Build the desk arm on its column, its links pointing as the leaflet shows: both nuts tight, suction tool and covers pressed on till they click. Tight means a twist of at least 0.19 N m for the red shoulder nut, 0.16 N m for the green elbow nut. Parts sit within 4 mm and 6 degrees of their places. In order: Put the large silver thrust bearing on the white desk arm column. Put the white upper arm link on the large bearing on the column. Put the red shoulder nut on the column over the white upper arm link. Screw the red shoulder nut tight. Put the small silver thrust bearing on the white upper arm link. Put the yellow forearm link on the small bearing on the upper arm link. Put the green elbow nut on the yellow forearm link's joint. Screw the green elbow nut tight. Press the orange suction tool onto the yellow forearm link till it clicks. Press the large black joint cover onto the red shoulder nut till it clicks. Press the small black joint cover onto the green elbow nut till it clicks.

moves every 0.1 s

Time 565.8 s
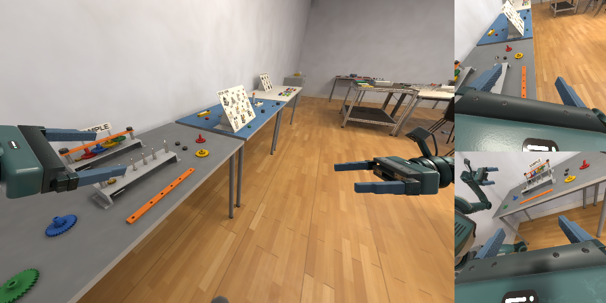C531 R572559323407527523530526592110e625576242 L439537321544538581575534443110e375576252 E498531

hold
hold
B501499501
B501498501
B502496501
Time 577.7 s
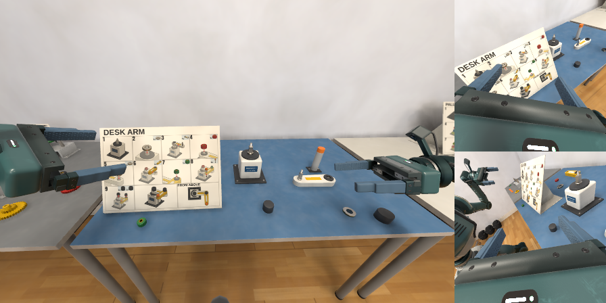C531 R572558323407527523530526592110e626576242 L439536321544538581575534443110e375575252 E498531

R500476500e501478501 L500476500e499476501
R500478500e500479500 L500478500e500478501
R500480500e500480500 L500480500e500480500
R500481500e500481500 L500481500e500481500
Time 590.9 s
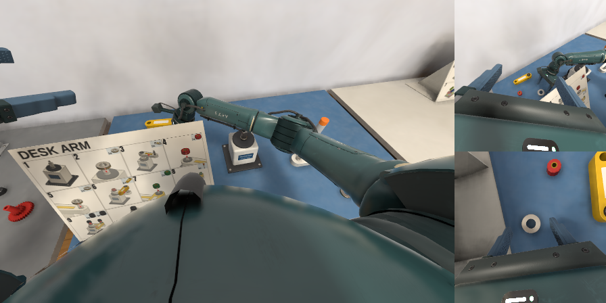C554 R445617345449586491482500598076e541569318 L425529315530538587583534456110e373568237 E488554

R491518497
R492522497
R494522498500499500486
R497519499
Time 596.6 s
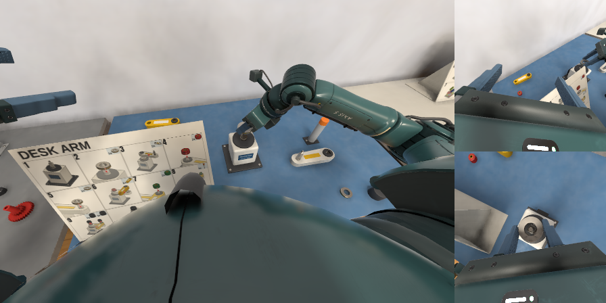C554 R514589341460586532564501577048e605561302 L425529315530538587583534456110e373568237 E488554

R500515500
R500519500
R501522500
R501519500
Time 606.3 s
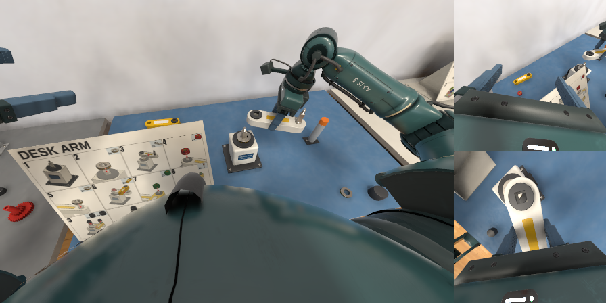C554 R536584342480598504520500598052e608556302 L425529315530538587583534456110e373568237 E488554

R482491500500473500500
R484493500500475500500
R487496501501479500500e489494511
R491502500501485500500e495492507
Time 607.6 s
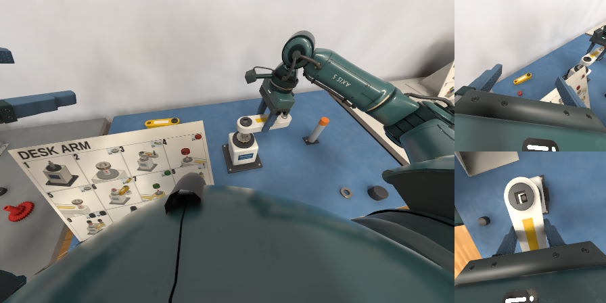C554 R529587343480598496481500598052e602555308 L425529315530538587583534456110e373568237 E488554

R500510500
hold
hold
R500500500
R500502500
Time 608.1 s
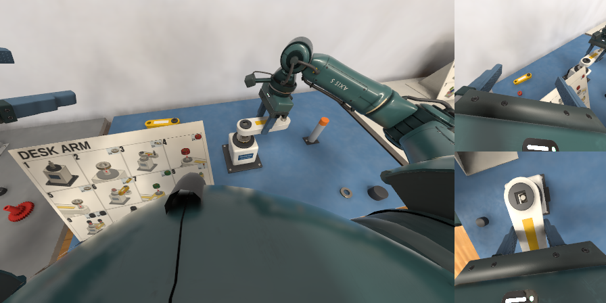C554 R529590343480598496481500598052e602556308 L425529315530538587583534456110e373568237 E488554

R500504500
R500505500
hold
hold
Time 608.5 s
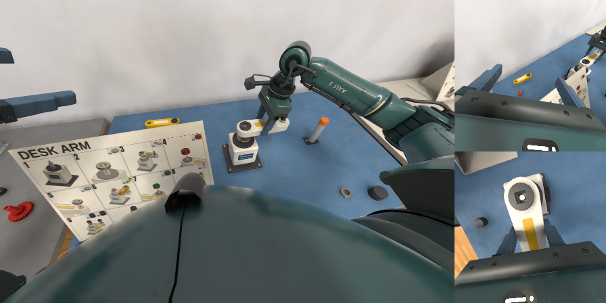C554 R529592343480598496481500598052e602556307 L425529315530538587583534456110e373568237 E488554

hold
R500504500
R500509500
R500511500
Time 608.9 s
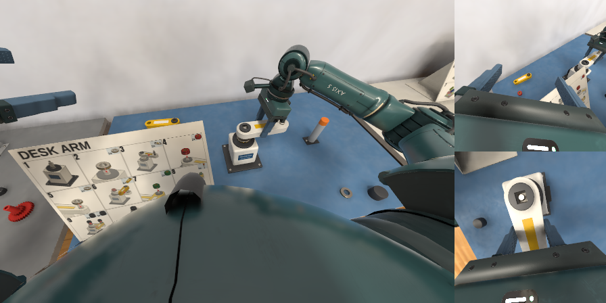C554 R529594343480598496481500598052e602557307 L425529315530538587583534456110e373568237 E488554

R500510500
R500509500
R500507500
R500504500
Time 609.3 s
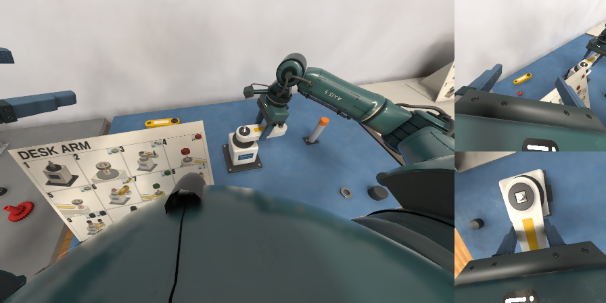C554 R529598343480598496481500598052e602558306 L425529315530538587583534456110e373568237 E488554

hold
hold
R500501500500500499517
hold
hold
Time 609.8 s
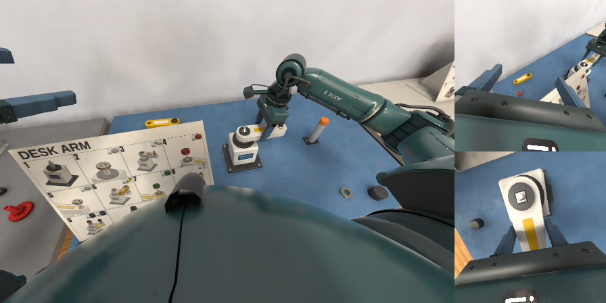C554 R529598343480598496481500598058e602559306 L425529315530538587583534456110e373568237 E488554

hold
hold
hold
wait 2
R500487500500501500500
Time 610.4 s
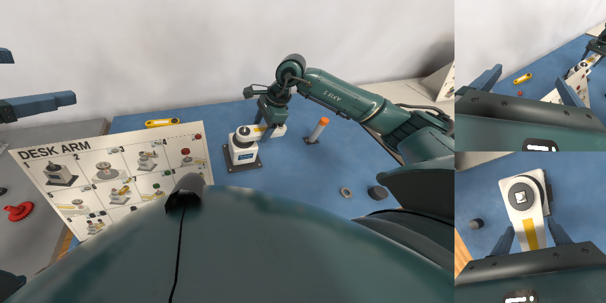C554 R529598343481598496481500598069e602559306 L425529315530538587583534456110e373568237 E488554

R500473500500503501500
R501463500501509503500
R504461500503517505500
R515468498504522507500
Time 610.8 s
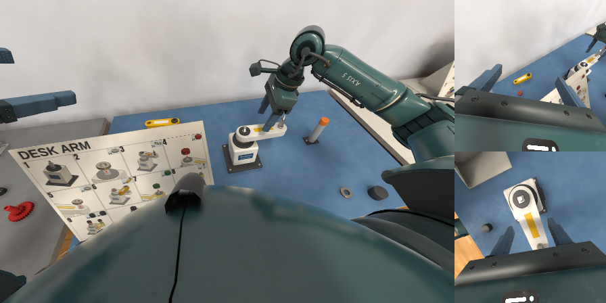C554 R530582343475597504499496600069e604554307 L425529315530538587583534456110e374568237 E488554

R526480495504524508500
R534488493504525508500
R538492492503525508500
R541494492503525508500
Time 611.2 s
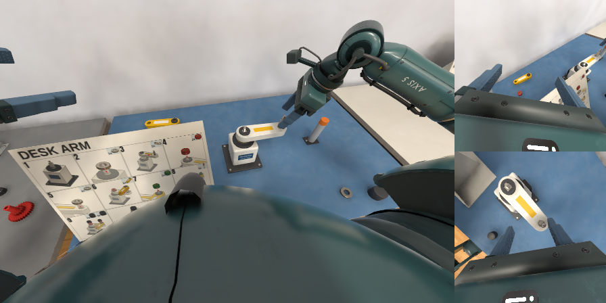C554 R545577340468593520537493592069e620547290 L425529315531538587583534456110e374568237 E488554

R543495492504525507500
R544496491504525507500
R544496491504525508500e516442434
R545495491504525508500e506446435
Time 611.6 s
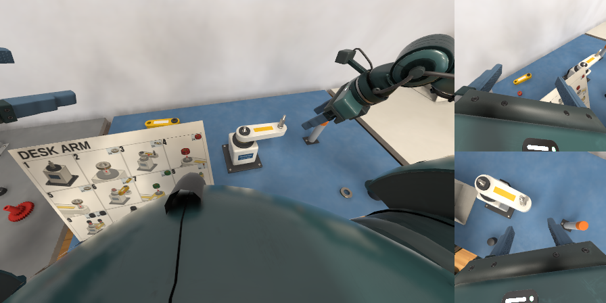C554 R564575336469587537570495571069e631526263 L425529315531538587583534456110e374568237 E488554

R545495492504525507500
R542496492504524507500
R537497492504520506500
R527498495503514504500
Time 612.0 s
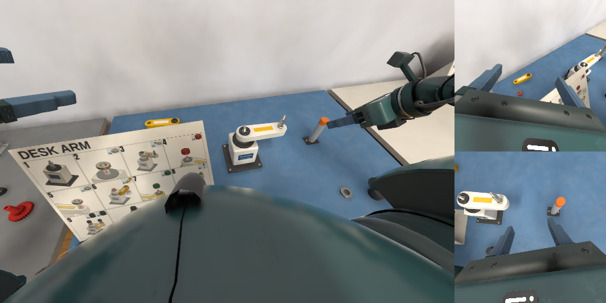C554 R581573332476582552590499544069e628510240 L425529315530538587583534456110e373568237 E488554

R517499497501509503500
R509500499500505501500
hold
hold
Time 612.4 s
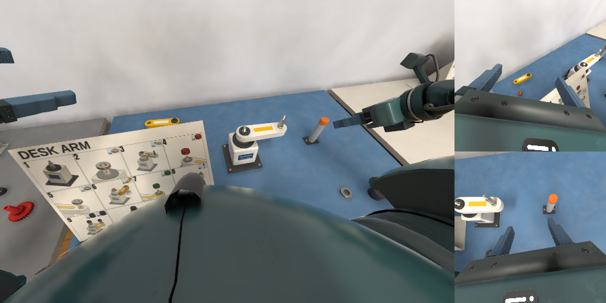C554 R584573331477581554592500538069e627508236 L425529315530538587583534456110e373568237 E488554

hold
L500500501
L500502503499500498500
L501504505497500496500
L501505508495501494500e501500507
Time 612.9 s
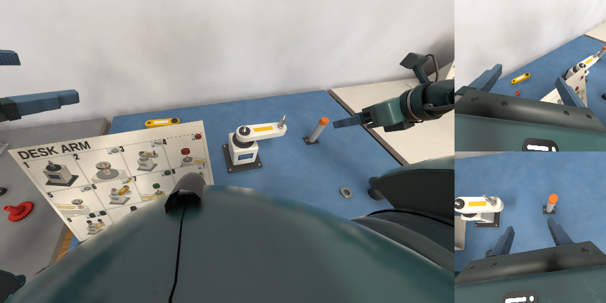C554 R584573331478581554592500538069e627508236 L425530317532540586584530455110e374568237 E488554

L502507510493501493500e502501511
L503509513492501491500
L504511516491501490500
R500500499 L506514518488500488500
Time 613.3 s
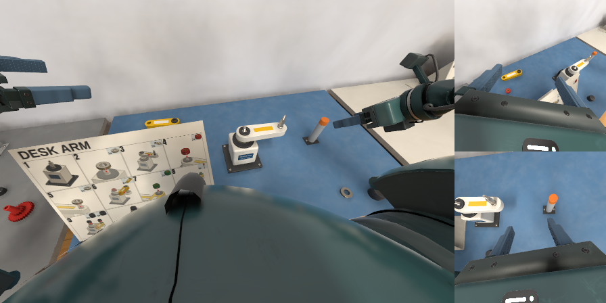C554 R584573331478581554592500538069e627508236 L426535323540546579586511451110e374568242 E488554

L508517520487500488500
L509520521485500488500
L511523522483500488500e505498521
L513525523482500488500e504496520
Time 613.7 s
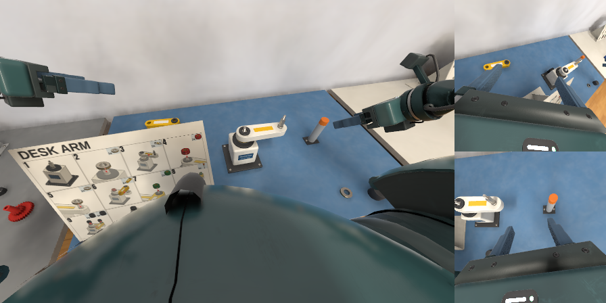C554 R584573331478581554592500538069e627508236 L431544332549556567586483451110e376568250 E488554

L514528523481499489500e505495521
L515531523479498491500e505493523
L516533522478497493500e506491524
L516535520478495495500e506490523
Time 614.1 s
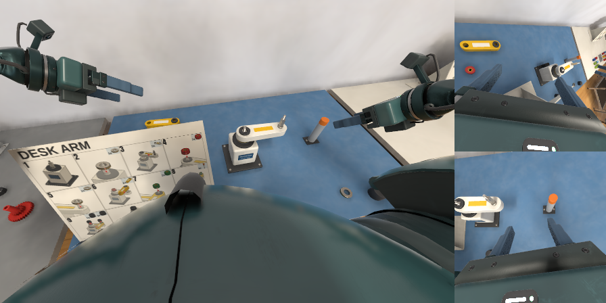C554 R584573331478581554592500538069e627508236 L438558342555568548583458464110e379565260 E488554

L514538519478494496500e506488522
L511539517478493498500e507487522
L507539515478492501500e507485522
L503539513479491503500e507483522
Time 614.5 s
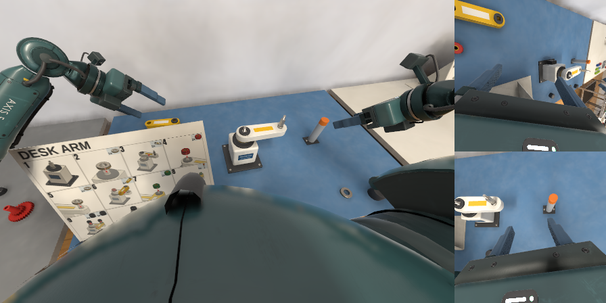C554 R584573331478581554592500538069e627508236 L443573349553579531585449486110e382559270 E488554

L497537512480489505500e507482520
L492535511481488507500e508481519
L486532510483487509500e508481518
L481529508485486510500e507481515
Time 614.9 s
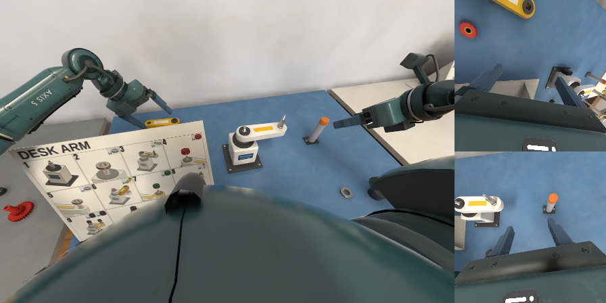C554 R584573331478581554592500538069e627508236 L440588354540590515589458516110e386551279 E488554

L476525507487485511500e507481514
L473520507489485511500e507480513
L471515507491486511500e506482509
L469510507493487511500e506484508
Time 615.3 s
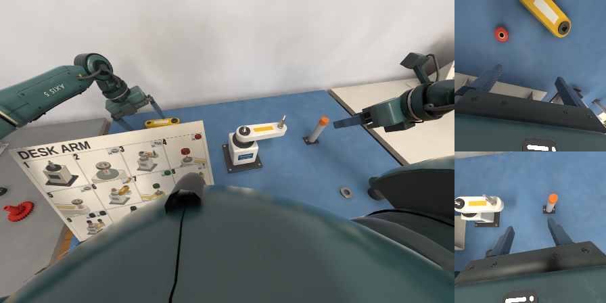C554 R584573331478581554592500538069e627508236 L428598357523597505588477541110e389543284 E488554

L469507506495487511500e505483507
L471503505496488510500e505483507
L473500504497489509500e504487505
L476499503498491508500e504490505
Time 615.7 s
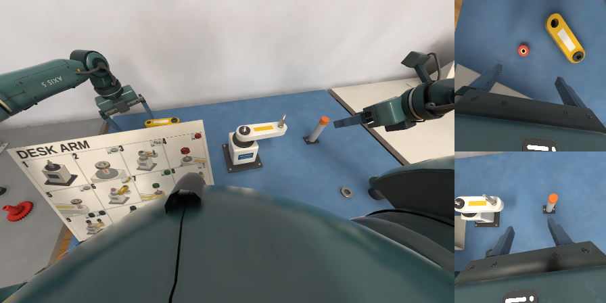C554 R584573331478581554592500538069e627508236 L415599360507600501581493558110e391536287 E488554

L480499503499493506500e503490504
L485498502499495504500
L490498501500496503500
L496499501
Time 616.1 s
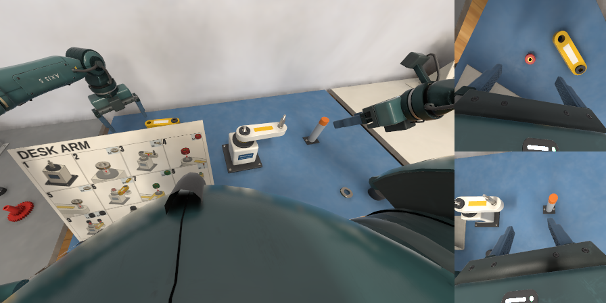C554 R584573331478581554592500538069e627508236 L409599361500600500576500565110e392533288 E488554

hold
hold
hold
L500513500499501500460
L500526501499501500460
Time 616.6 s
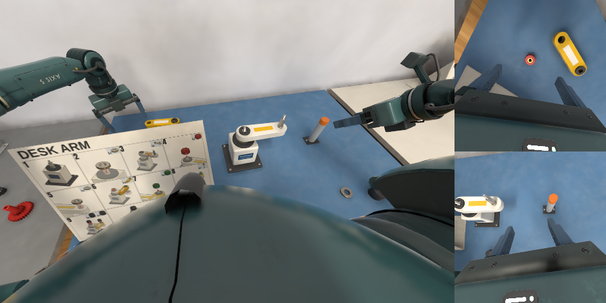C554 R584573331478581554592500538069e627508236 L408601361500600500576500565107e392534289 E488554

L500534501500500500460
L501534500500500500464
L500526499
L500517500
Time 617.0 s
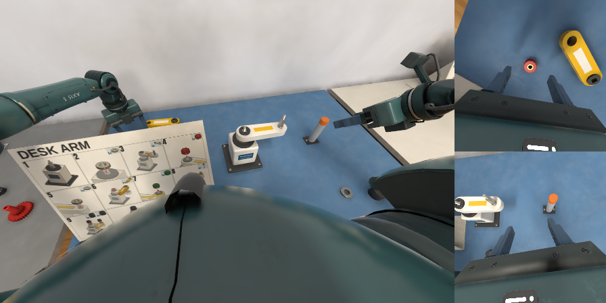C554 R584573331478581554592500538069e627508236 L409613361500600499576500565075e395541290 E488554

L500508501
L500503500
hold
hold
hold
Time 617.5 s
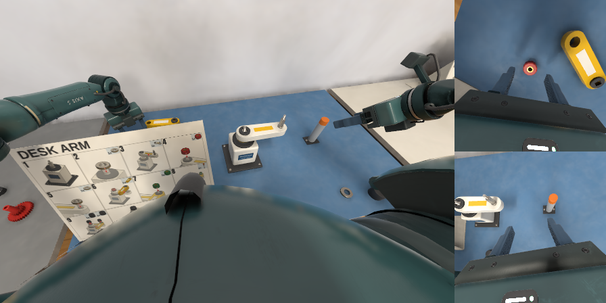C554 R584573331478581554592500538069e627508236 L409617361500600499576500565062e395542290 E488554

Le501492501
Le502486502
Le503485503
Le504486504
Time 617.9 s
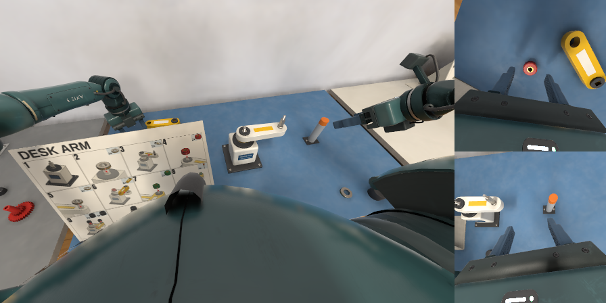C554 R584573331478581554592500538069e627508236 L409617361500600499576500565062e396538291 E488554

Le505485504
Le505484504
Le506485504
Re500499500 L499500500e506487504
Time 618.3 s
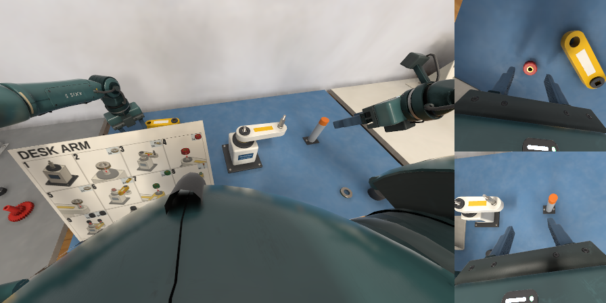C554 R584573331478581554592500538069e627508236 L409617361500600499576500565062e397534292 E488554

hold
hold
hold
hold
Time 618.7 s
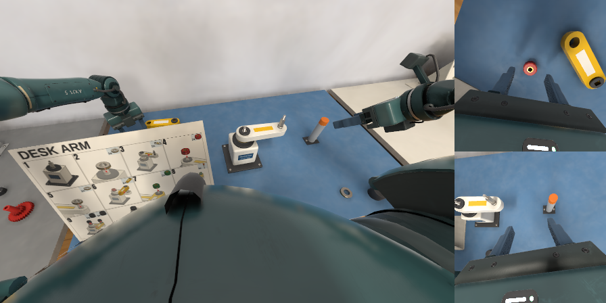C554 R584573331478581554592500538069e627508236 L409617361500600499576500565062e399531293 E488554

L501509499501500500500
Re500500500 L502518498e498515499
L502522498e500518500
L500520499500499501485e503514501
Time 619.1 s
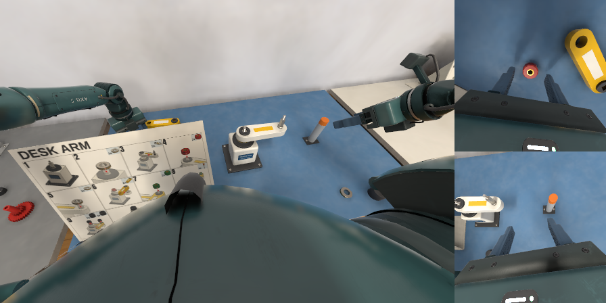C554 R584573331478581554592500538069e627508236 L409622361500600500576500565062e399536293 E488554

L501515500
L501512500
hold
L500502500
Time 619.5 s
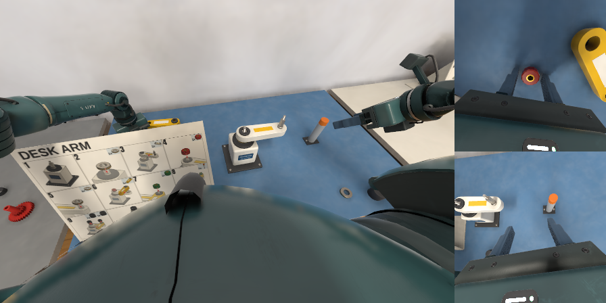C554 R584574331478581554592500538069e627508236 L409628360499600500576500566047e400540294 E488554

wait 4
L500500500500500500460
L500500500500500500460
L500500500500500500460
L500500500500500500464
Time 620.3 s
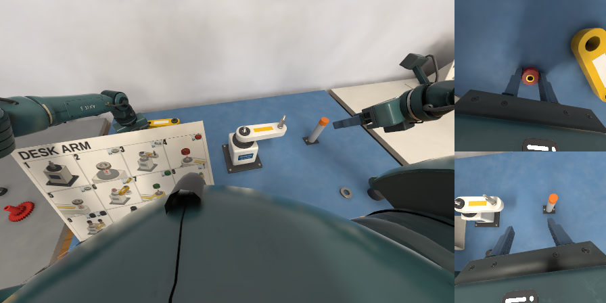C554 R584574331478581554592500538069e627508236 L409628360499600500576500566034e400540294 E488554

hold
hold
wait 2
L500487500
L500473500
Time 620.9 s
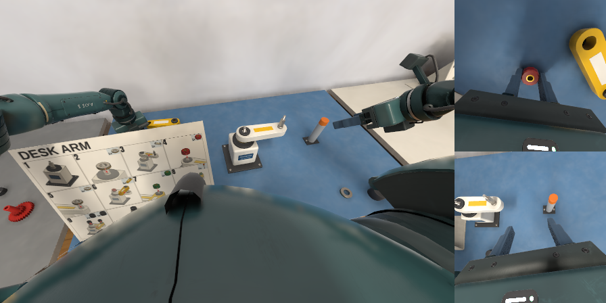C554 R584574331478581554592500538069e627508236 L409625360499600500576500565033e400538293 E488554

L500460500
L504456499500500499500
L519460497
L534469494
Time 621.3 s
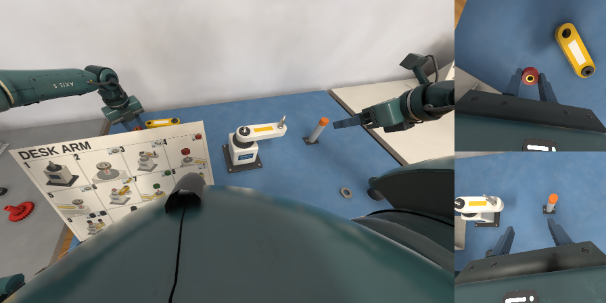C554 R584574331478581554592500538069e627508236 L415607359500600501576499565033e396527291 E488554

L544477493
L548482492
L549485491e515483507
L549486491
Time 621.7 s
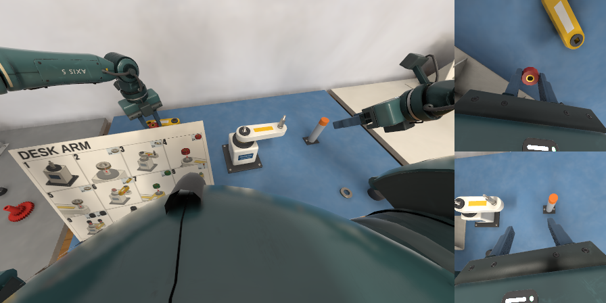C554 R584573331478581554592500538069e627508236 L435599355500600501576500565033e400519293 E488554

L549486492
L550486492
L549487491
L550486492
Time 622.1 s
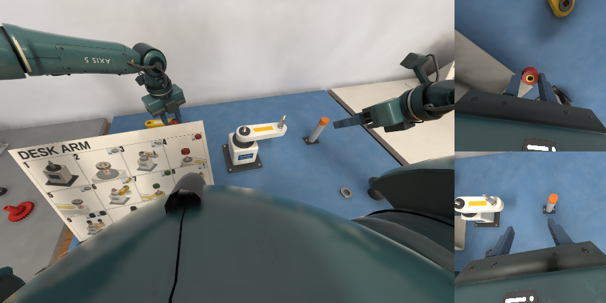C554 R584573331478581554592500538069e627508236 L457593351500600501576500565033e409514297 E488554

L550487492
L550487492
L550486492
L549486492
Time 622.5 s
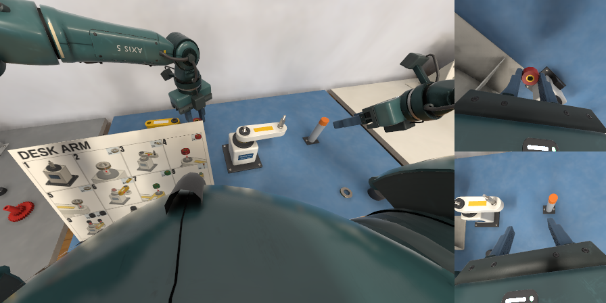C554 R584573331478581554592500538069e627508236 L479587347500600500576500565033e422511301 E488554

L550487491
L549487491
L549487492e538493502
L550488492
